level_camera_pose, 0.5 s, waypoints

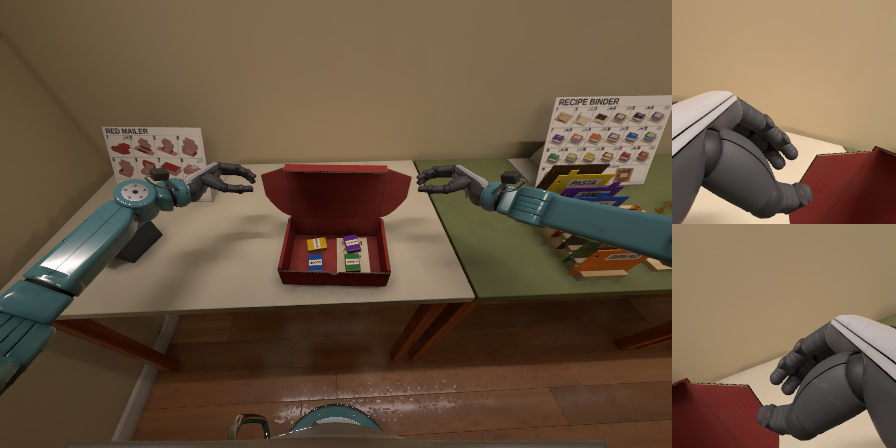R 218 369 469, -94 31 15, 16 0 99, 23, tips 15 28 125, 21 66 125, 4 66 126. L -219 369 472, 94 32 8, 8 2 -100, 26, tips 15 -26 125, 21 -67 126, 4 -68 125. Base. Head 0 48. Camera 565, 0 74 67, 100 0 0
R555592367406531515516500599023t500500500i500500500m500500500 L445592368594532508508502400026t500500500i500500500m500500500 B500500500 E500500

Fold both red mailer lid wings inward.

L444592369595531511512500401026t501500499m500499501 E499500
